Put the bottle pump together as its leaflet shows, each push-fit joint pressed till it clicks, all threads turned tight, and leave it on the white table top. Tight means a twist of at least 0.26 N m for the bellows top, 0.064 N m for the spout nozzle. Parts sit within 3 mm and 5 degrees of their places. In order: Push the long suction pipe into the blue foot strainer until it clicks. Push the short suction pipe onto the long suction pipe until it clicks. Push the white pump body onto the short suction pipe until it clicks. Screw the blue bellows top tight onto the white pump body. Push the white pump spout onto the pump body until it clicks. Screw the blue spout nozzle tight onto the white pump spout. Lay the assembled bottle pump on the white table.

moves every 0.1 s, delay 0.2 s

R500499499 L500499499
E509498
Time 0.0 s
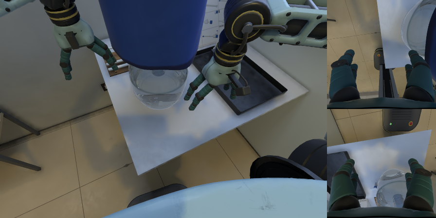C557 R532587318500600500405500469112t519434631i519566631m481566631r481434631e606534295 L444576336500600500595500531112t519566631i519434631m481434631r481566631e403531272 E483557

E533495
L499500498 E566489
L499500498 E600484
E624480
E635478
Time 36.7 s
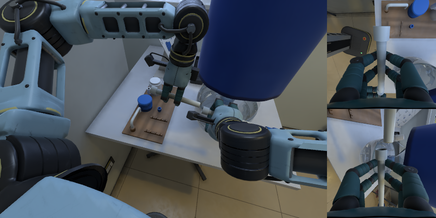C548 R538585320517558579526420553008t519488630i519512630m481511630r481487630e595529246 L505580331488599501529503596000t518504629i519496630m481496630r481504630e435530329 E535548

hold
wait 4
R501499498
hold
hold
hold
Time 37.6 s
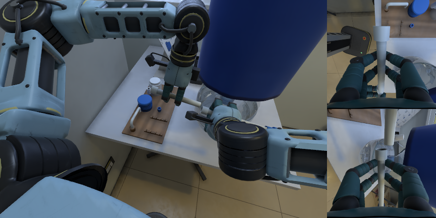C548 R538585320518558580526419553008t519488630i519512630m481511630r481487630e594529246 L505580331489599501529503596000t518504629i519496630m481496630r481504630e435529329 E535548

L491500502500501500500
L483502506500505500500
L477514513498519499500
L476528519497535498500e474520497
R500500499 L477544524495550497500e474525497
L479554528495559497500e475528497
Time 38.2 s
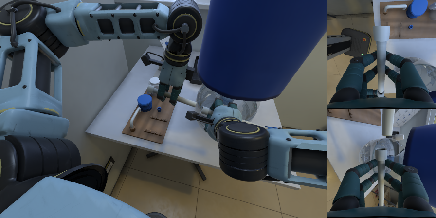C548 R538585320518558580526419553008t519488630i519512630m481511630r481487630e594529246 L501582333489599501535503594000t518504629i519496630m481496630r481504630e431532328 E535548

L479561531496563496500e478527496
L479564533497564496500
L478566534498562496500
L477566534499558496500
L478565532500551496500
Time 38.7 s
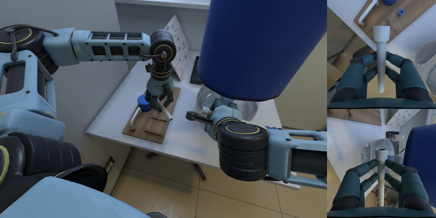C548 R538585320518558580526419553008t519488630i519512630m481511630r481487630e594529246 L493603344494600500590505543000t518504629i519496630m481496630r481504630e422542327 E535548

L481564529500542496500
L486560520501529497500
L492553512
L496542504502507499500
L499533501
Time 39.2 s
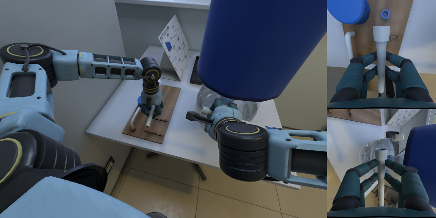C548 R538585320518558580526419553008t519488630i519512630m481511630r481487630e594529246 L485629357499600499598500478000t518504629i519496630m481496630r481504630e419550326 E535548

L500525499501501500500e509504505
L500520499
L500514499
L500509499
L500505499
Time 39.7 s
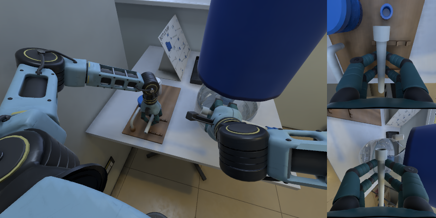C548 R538585320518558580526419553008t519488630i519512630m481511630r481487630e594529246 L484643358500600500596500472000t518504629i519496630m481496630r481504630e422554328 E535548

hold
L500501499
hold
hold
hold
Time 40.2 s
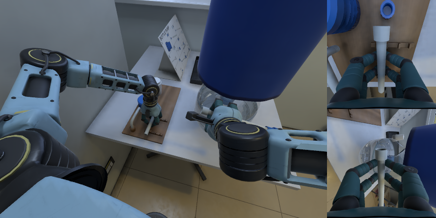C548 R538585320518558580526419553008t519488630i519512630m481511630r481487630e594529246 L484645358500600500596500472000t518504629i519496630m481496630r481504630e423554329 E535548

Lt500480487i500533475m500534474r500467475
Lt500493496i500513493m500513493r500487493
Lt500501500i500499500m500499500r500501500
Lt500503500i500496500m500496500r500504500
Lt500513501i500486500m500486500r500514500
Lt500513501i500487500m500487500r500513500
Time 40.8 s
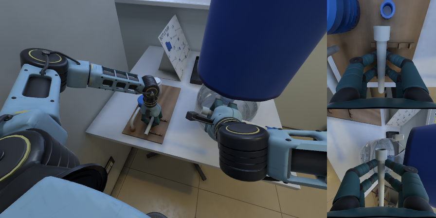C548 R538585320518558580526419553008t519488630i519512630m481511630r481487630e594529246 L484646358500600500596500472000t518506629i519494631m481493631r481506631e423554329 E535548

Lm500489500r500511500
Lt500505501i500494500
hold
hold
hold
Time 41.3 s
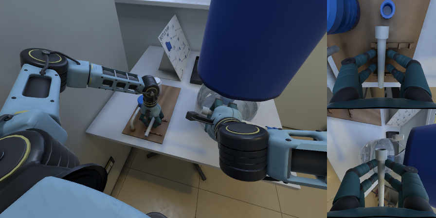C548 R538585320518558580526419553008t519488630i519512630m481511630r481487630e594529246 L484645358500600500596500472024t518520631i519480631m481480631r481520631e423554329 E535548

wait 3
L500498498
L500497497
L500497495t500501500
hold
Rt500527485i500459467r500543465 L499498496
hold
hold
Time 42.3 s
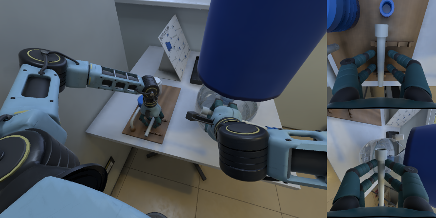C548 R538585320518558580526419553008t519488630i519512630m481511630r481487630e594529246 L484645358500600500596500472026t518521631i519479631m481479631r481520631e423554328 E535548

hold
L500498499
L500497499500501500500
hold
hold
hold
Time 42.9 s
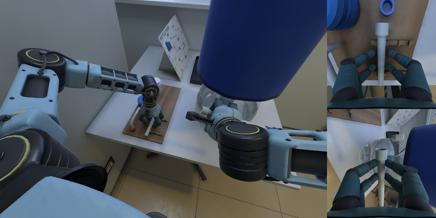C548 R538585320518558580526419553008t519488630i519512630m481511630r481487630e594529246 L484644357500600500596500472026t518521631i519479631m481479631r481520631e422554328 E535548

hold
Lt500496500i500504500m500505500r500496500
hold
L500499499t500496500
Lt500495500i500504500m500505500r500496500
Li500504500m500504500
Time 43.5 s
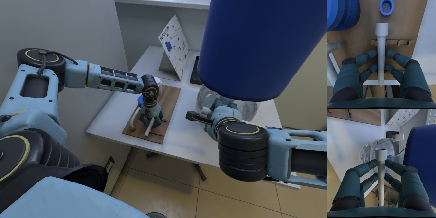C548 R538585320518558580526419553008t519488630i519512630m481511630r481487630e594529246 L484644357500600500596500471020t518518631i519482631m481483631r481517631e422554328 E535548

Lt500495500m500505500r500496500
Lt501500500i500501500m500499500r500501500
Lt500488495i500517493m500518492r500483493
Lt500477487i500534479m500535477r500466479
Lt500469480i500543466m500544464r500457466
Lt500471481i500542467m500543465r500458467
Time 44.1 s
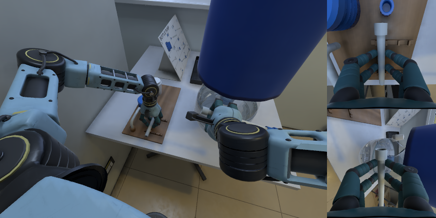C548 R538585320518558580526419553008t519488630i519512630m481511630r481487630e594529246 L484644357500600500596500471012t519514631i519485631m481486631r481515631e422554328 E535548

hold
hold
Lt500472482
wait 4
L500495498
L500488498
L500477498500498500500
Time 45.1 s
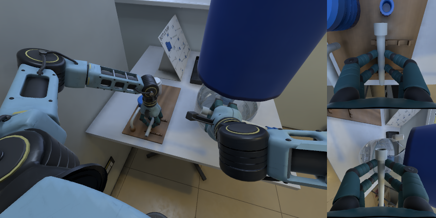C548 R538585320518558580526419553008t519488630i519512630m481511630r481487630e594529246 L484644357500600500596500471009t518512629i519487630m481488630r481513630e422554328 E535548

L501467497500495500500
L503454495500486500500
L507440492500474501500
L509429488500462501500
L511422486500453501500e498479497
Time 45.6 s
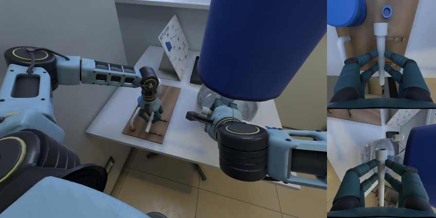C548 R538585320518558580526419553008t519488630i519512630m481511630r481487630e594529246 L484633356500600500598500479008t518511629i519487630m481488630r481513630e419552326 E535548

L512420484500447502500
L513420483501443502500
R496499501500504499500 L514422481501441502500
R487497507499510497500 L516425480501440502500
R480496510498515495500 L519437479501447502500
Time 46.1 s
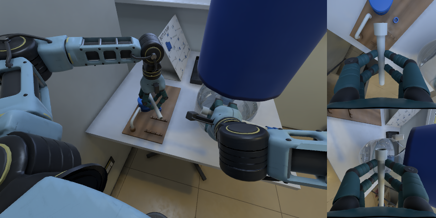C548 R538585320518558580526419553008t519488630i519512630m481511630r481487630e594529246 L489602351499600501590501544008t518511629i519487630m481488630r481512630e417545325 E535548

R477496511498516494500 L524455479500460501500
R481497508498513495500 L526473480500475501500
R489498504499508497500 L524487484
R495498500500504499500 L518494488e515490504
L510498492t500473483i500542466
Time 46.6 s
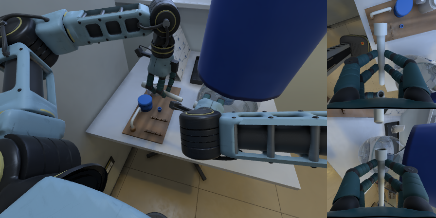C548 R532584324535558573530419550008t519488630i519512630m481511630r481487630e581528256 L497582344496600501550501587008t518511629i519487630m481488630r481512630e424536327 E535548

hold
hold
hold
L501499499
hold
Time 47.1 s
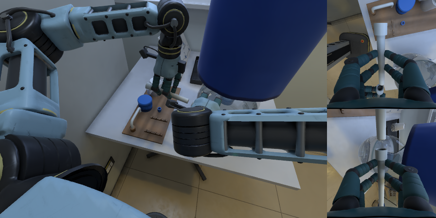C548 R530584324537558572531419549008t519488630i519512630m481511630r481487630e578528257 L500582342496600501548501588008t518511629i519487630m481488630r481512630e428534328 E535548

hold
L503499496500503499500
L505498494499505499500
L507498494499505499500
L507498495
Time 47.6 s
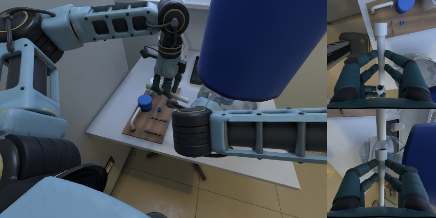C548 R531584324537558572531419549008t519488630i519512630m481511630r481487630e578528257 L501582342496600501549501587008t518511629i519487630m481488630r481512630e428534328 E535548

L507499495
L506499495
L507500494
L507500494
L508500493
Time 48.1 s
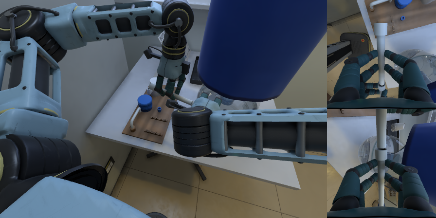C548 R531584324537558572531419549008t519488630i519512630m481511630r481487630e578528257 L503581340497600500552502585008t518511629i519487630m481488630r481512630e430533328 E535548

L508499494
L506499495
hold
Rm500458463r500543464
hold
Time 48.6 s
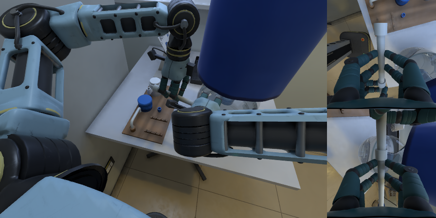C548 R530584324537558572531419549008t519488630i519512630m481511630r481487630e578528257 L506582338497600500552502585008t518511629i519487630m481488630r481512630e432533329 E535548

hold
L504500497
L507500495
L510500493
L511500492
R499499499 L512499491t500473484m501543464
L513499491
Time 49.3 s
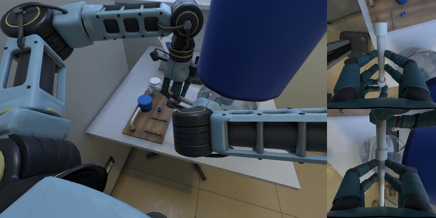C548 R531584324537558572531419549008t519487630i519512630m481511630r481487630e578528257 L508582337497600500552502586008t519511629i519487630m481488630r481512630e434532329 E535548

Rt500529481i500459466m500459466r500543465 L511499492t500472482i500542468m500542466
hold
hold
R500499499500500500500 L500499499500500500500
hold
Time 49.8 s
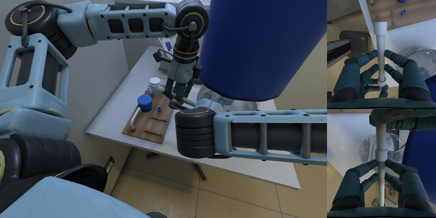C548 R532584323538558572531419549008t518488629i519512630m481511630r481487630e579528257 L510582336496600500551502586008t519511629i519487630m481488630r481512630e436532330 E535548

hold
hold
hold
L497499499500500499500
L494499500500501498500
L493498501
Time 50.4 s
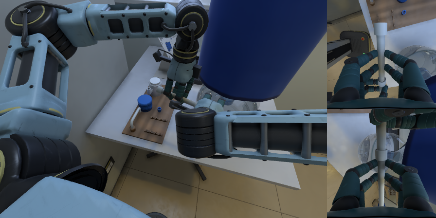C548 R533584323538558572531419550008t518488629i519512630m481511630r481487630e579528257 L509582337496600500551502586008t519511629i519487630m481488630r481512630e436532330 E535548

L492498503
L493498503
L493499503
hold
hold
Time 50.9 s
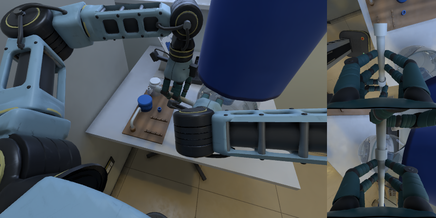C548 R531584324537558572531419550008t519488629i519512630m481511630r481488630e578528257 L508582337498600500552501585008t519511629i519487630m481488630r481513630e433533329 E535548

hold
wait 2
L496499501
L491498503
L487498504
L486498504
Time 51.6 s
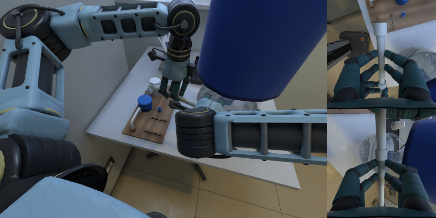C548 R532584323538558572531419550008t519488629i519512630m481511630r481487630e579528257 L506582338498600500552501586008t519511629i519487630m481488630r481513630e432533329 E535548

L486499499
L487499494
L488499491
L490499490
L493499492
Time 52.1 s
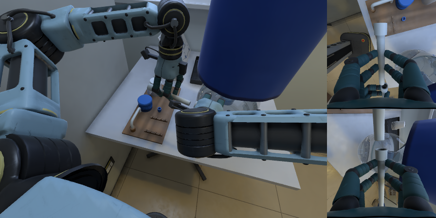C548 R533584323538558572531419550008t519488629i519512630m481511630r481487630e579528257 L501581339498600500552501585008t519511629i519487630m481488630r481513630e427535328 E535548

hold
L498499497
hold
hold
hold
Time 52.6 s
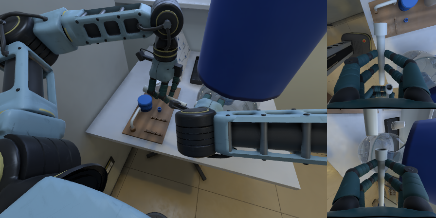C548 R533584323538558572531419550008t519488629i519512630m481511630r481487630e579528257 L498581337498600500552501585008t519511629i519487630m481488630r481513630e424536327 E535548

L505500501
L509500504
L513500506
L514500506
L512500505501500500500
L510500503
L507500501
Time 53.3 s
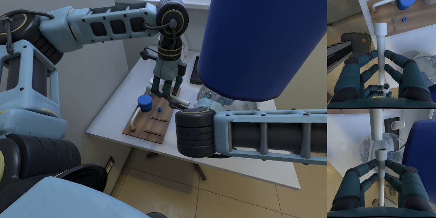C548 R533584323538558572531419550008t519488629i519512630m481511630r481487630e579528257 L501582339497600500552502585008t519511629i519487630m481488630r481513630e427535328 E535548

L506500498
L506500496
L507499495
L508499495
L508500494
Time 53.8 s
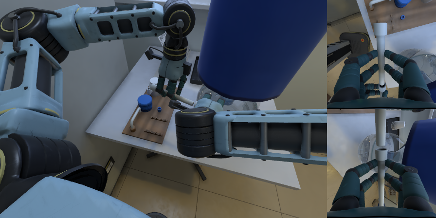C548 R533584323538558572531419550008t519488629i519512630m481511630r481487630e579528257 L504582340497600500552501585008t519511629i519487630m481488630r481513630e430534329 E535548

L508500494
L508500494
hold
hold
hold
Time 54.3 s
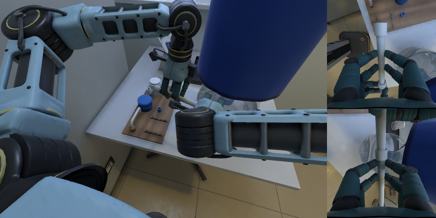C548 R533584323538558572531419550008t518488629i519512630m481511630r481487630e579528257 L507582338497600500552501585008t519511629i519487630m481488630r481513630e433534330 E535548

hold
L504499496
L509500493e510495501
L512500491e512494501
L513500491
R498499499 L514500490
